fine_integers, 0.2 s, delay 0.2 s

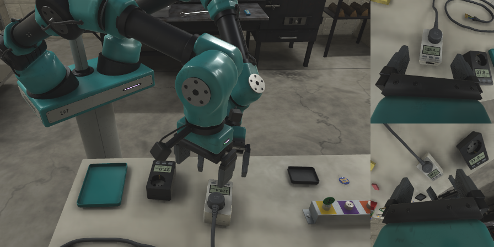R 815 -93 962, 0 -1 -100, -98 -19 0, 94. L 785 -1 875, 57 -68 -47, -77 -64 0, 94. Camera 1129 -395 1381, -63 51 -59, 64 77 -1
81542,-9349,96179,24211,-19986,86,9400,78539,-77,87476,21521,-10039,12891,9400

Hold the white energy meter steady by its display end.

81616,-9279,95887,24377,-19791,92,5400,78727,-355,87095,21506,-10058,12881,9400
